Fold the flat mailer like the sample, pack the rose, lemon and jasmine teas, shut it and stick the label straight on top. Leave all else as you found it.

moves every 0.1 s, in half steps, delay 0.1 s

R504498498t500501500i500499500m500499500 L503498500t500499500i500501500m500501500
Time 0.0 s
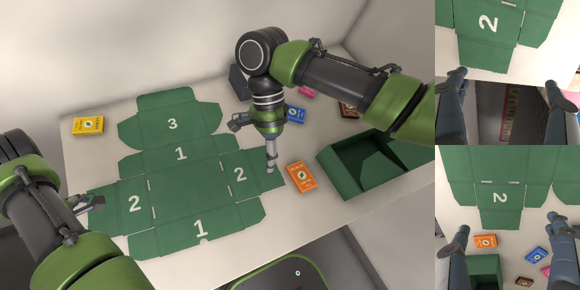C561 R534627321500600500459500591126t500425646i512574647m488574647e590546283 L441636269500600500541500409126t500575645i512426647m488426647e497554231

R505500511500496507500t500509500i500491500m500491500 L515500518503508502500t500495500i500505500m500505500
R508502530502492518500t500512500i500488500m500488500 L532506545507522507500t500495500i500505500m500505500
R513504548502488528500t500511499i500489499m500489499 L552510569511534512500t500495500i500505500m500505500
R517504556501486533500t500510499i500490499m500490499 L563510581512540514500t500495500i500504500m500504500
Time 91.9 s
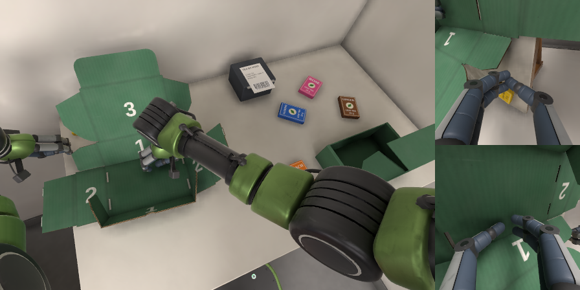C561 R468655317452588495417453469011t500487644i512514646m488515647e546572265 L408652327550575543421560488000t500504644i512496646m488497646e447572243

L546522449519502487500
L545504412503502492500
L541486407483504493500
L542472427470506494500
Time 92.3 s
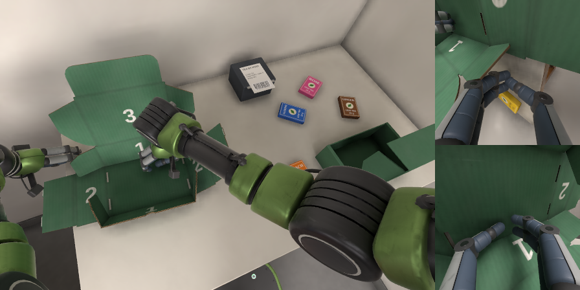C561 R468655317452588495417453469011t500487644i512514646m488515647e546572265 L416653317556569546425566492000t500504644i512496646m488497646e454579232

L545468443462508495500
L556474459460508498500
L567478474460510498500
L570486488466506500500
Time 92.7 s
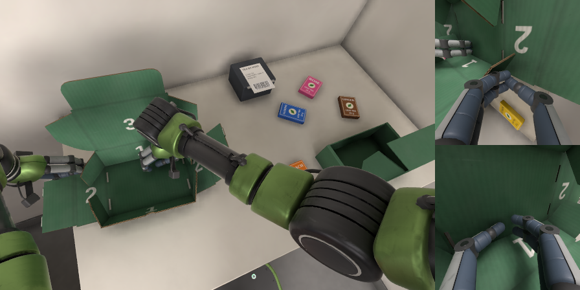C561 R468655317452588495417453469011t500487644i512514646m488515647e546572265 L424648308558577527425564481000t500504644i512497646m488497646e459581231

L569492500478502499500
L561500507490496500500
L556504515497494500500m500499500
Rt500466506 L550508523500494500500t500500499m500499500
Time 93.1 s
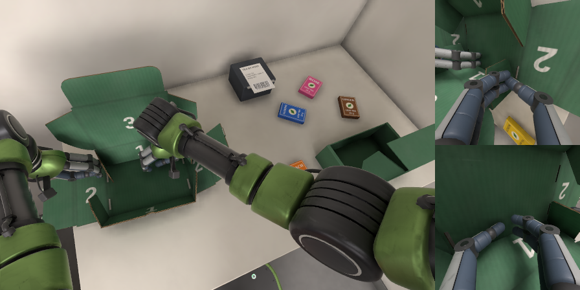C561 R468655317452588495417453469011t500487644i512514646m488515647e546572265 L435648308558579520425561474000t500504644i512496646m488497646e463582231

L542512530500494500500
L535514534498494499500
L528516537
L508508516500500500500
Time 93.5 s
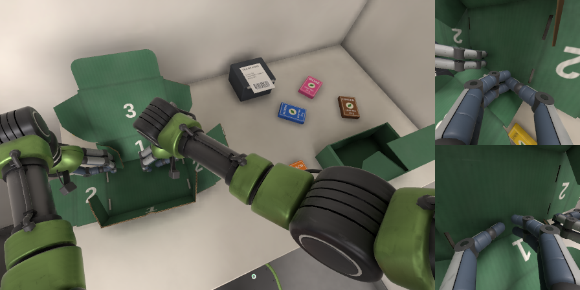C561 R468655317452588495417453469011t500487644i512514646m488515647e546572265 L441650313557579522426561472000t500505643i512496646m488497646e464581233

L478492482500504500500
L448482459500508500500t500499500
L431484459500510500500
R501512496 L420494475506508499500
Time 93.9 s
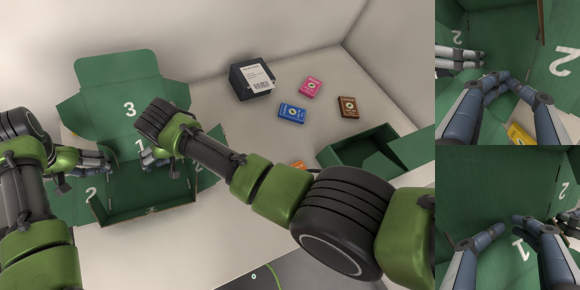C561 R468655317452587495418453469011t500487644i512514646m488515647e546572265 L435648309558579520425561474000t500505644i512496646m488496646e463581231

R485484490 L409504490516504499500
R479464488 L420508500517498500500
R484454491 L448506500513498502500
R495458494t500483501 Lm500501500
